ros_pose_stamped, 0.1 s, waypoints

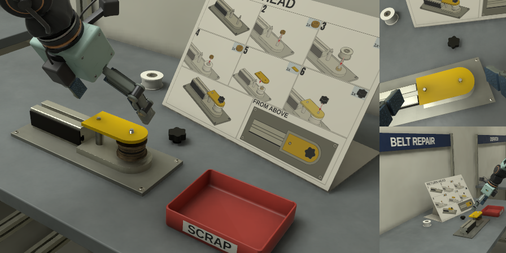R 476 -19 115, 55 2 -83, 4 -100 0, 138. Camera -69 -547 504, 72 49 -49, 58 -81 5
pose: {position: {x: 0.4756, y: -0.0189, z: 0.1151}, orientation: {x: -0.957, y: -0.019, z: -0.288, w: 0.006}}
gripper: {position: 0.1378}

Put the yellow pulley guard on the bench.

pose: {position: {x: 0.4784, y: -0.0192, z: 0.1020}, orientation: {x: -0.958, y: -0.019, z: -0.287, w: 0.007}}
